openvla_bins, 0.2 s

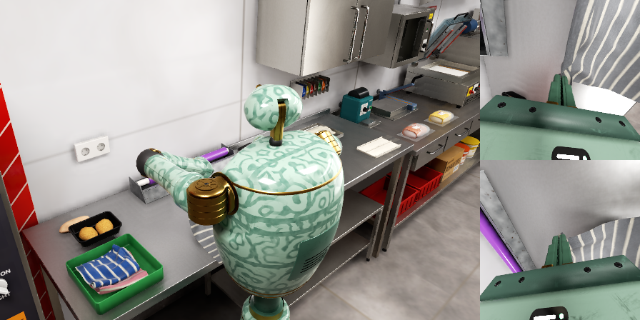R 40 79 1863, -27 68 68, 62 66 -42, 1. L -203 174 1670, -26 69 68, 62 66 -43, 2. Base. Camera 1105, 3 -88 -48

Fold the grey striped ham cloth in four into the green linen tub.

122 125 134 130 127 130 0 122 125 134 132 127 130 0 128 128 128
